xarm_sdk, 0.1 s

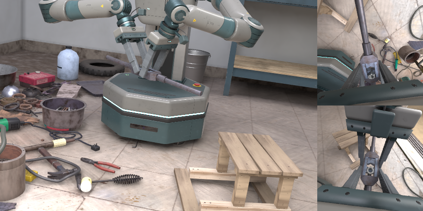R 600 39 464, 28 49 -82, 88 -47 1, 58. L 615 67 455, -17 -33 -93, 88 -47 1, 58. Camera 2008 355 780, -94 -16 -30, -20 97 11
right.set_servo_cartesian([600.0, 39.0, 463.8, 179.2, -34.4, 62.3])
right.set_gripper_position(384)
left.set_servo_cartesian([615.3, 67.2, 455.1, 179.6, 21.7, 61.9])
left.set_gripper_position(384)

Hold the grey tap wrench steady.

right.set_servo_cartesian([599.7, 38.7, 464.7, 179.7, -34.8, 62.0])
right.set_gripper_position(504)
left.set_servo_cartesian([615.3, 67.3, 455.2, 179.5, 21.4, 61.9])
left.set_gripper_position(316)
